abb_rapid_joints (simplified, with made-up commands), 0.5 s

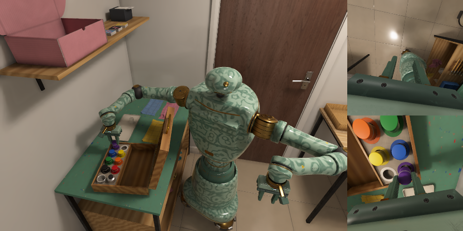R joints 76 78 -63 95 -132 112 -51, 467 -494 882, -1 -1 -100, 50 -87 0, 31. L joints 120 90 -98 136 137 -119 107, 344 369 948, 0 0 -100, 37 -93 0, 41. Torso joints 239. Base. Camera 944 355 1750, -63 -50 -60, -61 79 -2
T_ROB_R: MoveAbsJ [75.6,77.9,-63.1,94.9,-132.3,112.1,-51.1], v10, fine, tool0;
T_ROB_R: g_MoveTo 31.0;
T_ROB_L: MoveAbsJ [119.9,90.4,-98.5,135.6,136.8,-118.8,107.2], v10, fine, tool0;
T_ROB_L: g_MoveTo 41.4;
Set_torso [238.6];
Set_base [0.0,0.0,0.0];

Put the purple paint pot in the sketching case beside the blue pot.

T_ROB_R: MoveAbsJ [74.9,77.7,-63.2,94.1,-132.0,110.9,-51.5], v20, fine, tool0;
T_ROB_R: g_MoveTo 1.0;
